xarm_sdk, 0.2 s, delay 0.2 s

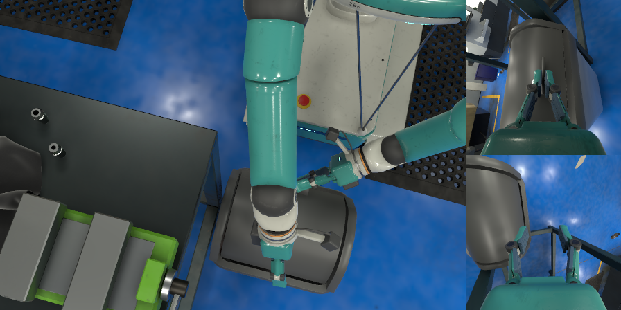R 718 -73 634, 39 25 -88, 91 0 41, 56. L 514 -58 466, 47 -77 -44, -67 1 -74, 5. Camera 767 -166 1572, -25 -6 -97, -26 97 1
right.set_servo_cartesian([717.7, -72.7, 633.7, 155.3, -13.4, 95.9])
right.set_gripper_position(497)
left.set_servo_cartesian([513.8, -58.0, 466.2, -120.7, -30.8, -131.8])
left.set_gripper_position(43)

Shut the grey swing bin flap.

right.set_servo_cartesian([717.9, -72.7, 633.4, 155.3, -13.4, 95.9])
left.set_servo_cartesian([514.6, -57.6, 458.7, -118.2, -29.3, -132.6])
left.set_gripper_position(0)
